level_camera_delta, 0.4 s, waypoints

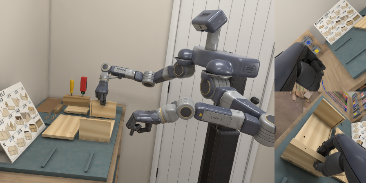R -167 530 1658, 0 100 0, -3 0 -100, 10, tips 15 33 125, 23 57 126, 6 58 125, -10 43 56, -22 42 51. L 24 422 970, -41 91 8, 89 42 -17, 0, tips 21 -44 80, 18 -48 125, 6 -44 74, -10 -40 66, -22 -39 60. Base. Camera 678, 3 25 97, 99 -10 0

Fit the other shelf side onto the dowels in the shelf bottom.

R501500500500499500503t500497500i500502500m500502500r500500500l500500500 L500500500500500500500t500500500i500500500m500500501r500500500l500500500 B500500500
